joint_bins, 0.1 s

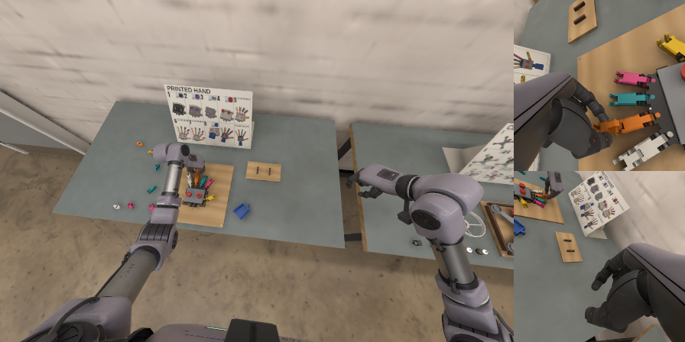R joints 3 51 135 66 -82 -6, 420 -302 299, 0 0 -100, 71 70 0, 13, tips 15 27 124, 22 66 125, 5 44 74, -11 40 66, -27 38 59. L joints 23 14 72 33 -84 -73, 522 346 39, -4 26 -97, -39 89 25, 5, tips 15 -32 124, 21 -59 125, 5 -45 63, -12 -43 56, -28 -40 51. Torso joints 604. Base. Camera 218 6 843, 39 4 -92, 11 -99 0

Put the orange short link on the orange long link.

128 128 128 128 128 128 36 128 128 128 128 128 128 128 128 128 128 128 128 128 128 128 129 134 121 148 130 123 0 128 128 128 128 128 128 128 128 128 128 128 128 128 128 128 128 128 128 128
